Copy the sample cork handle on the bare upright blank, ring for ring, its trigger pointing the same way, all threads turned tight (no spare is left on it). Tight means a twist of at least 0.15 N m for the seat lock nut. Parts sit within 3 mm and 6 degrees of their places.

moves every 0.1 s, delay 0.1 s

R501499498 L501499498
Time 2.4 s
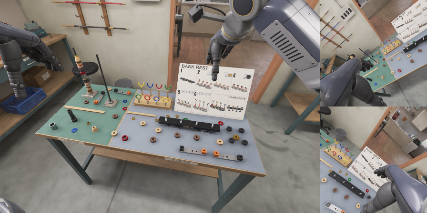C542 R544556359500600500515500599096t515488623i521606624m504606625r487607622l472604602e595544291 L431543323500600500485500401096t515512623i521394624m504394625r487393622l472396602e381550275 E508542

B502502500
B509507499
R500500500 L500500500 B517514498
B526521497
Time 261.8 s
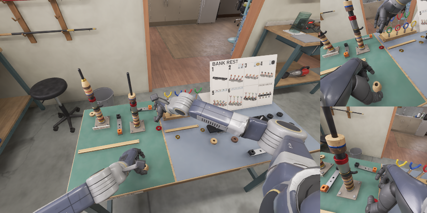C545 R496642368453588498497500600027t515517608i516576608m507544573r490540565l478539559e589595302 L483649313546588508519499402034t515487625i515419626m506456574r490460566l479461559e396614244 E488545

R509535496t501500499m500500501r500500501e500517488
R505524497
R503512499t500500499
hold
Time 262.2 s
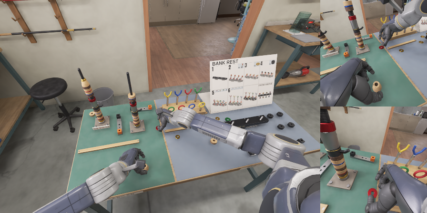C545 R499653367453588499497500600027t516518607i516576608m507544574r490540566l479539559e589600298 L483649313546588508519499402034t515487625i515419626m506456574r490460566l479461559e396614244 E488545

hold
hold
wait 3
R499499499
hold
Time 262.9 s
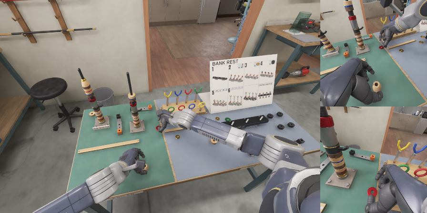C545 R498653367453588499498500600027t516518607i516576608m507544574r490540566l479539559e589600298 L483649313546588508519499402034t515487625i515419626m506456574r490460566l479461559e396614244 E488545

hold
hold
R500506499t500502500i500498500
R500514499t500504499i500496499m500500499r500500498l500500499
R500517499t500501500i500499500m499500500r500500499l500499500
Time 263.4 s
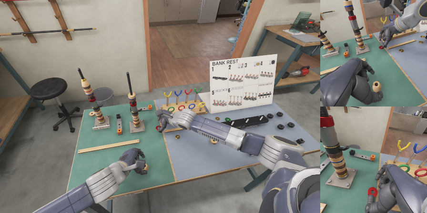C545 R498655368453588499498500600026t516518607i516575608m507544574r490540566l479539559e588602297 L483649313546588508519499402034t515487625i515419626m506456574r490460566l479461559e396614244 E488545

R500516499t500503499i500497499m500500499r500500499l500500499
R500511499t500499500i500501500m500500501r500500501l500500501
R500506499
R500502499
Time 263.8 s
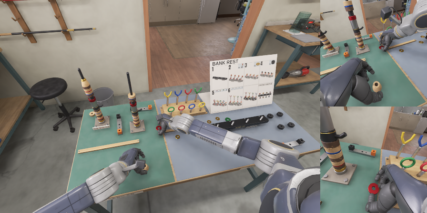C545 R498662368453588499498500600024t516520606i516574607m506544574r490540566l479539559e587604296 L483649313546588508519499402034t515487625i515419626m506456574r490460566l479461559e396614244 E488545

R500500499500501499500
Re499497503
R500499499
hold
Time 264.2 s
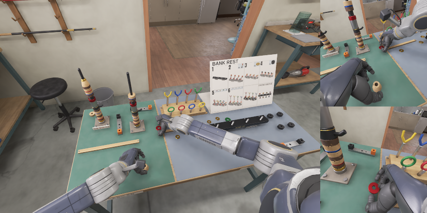C545 R498662368454589499498500600025t516519606i516574607m506544574r490540566l479539560e587604297 L483649313546588508519499402034t515487625i515419626m506456574r490460566l479461559e396614244 E488545

Rt500503500i500496500
Rt501504500
Ri501495500
Ri501495500
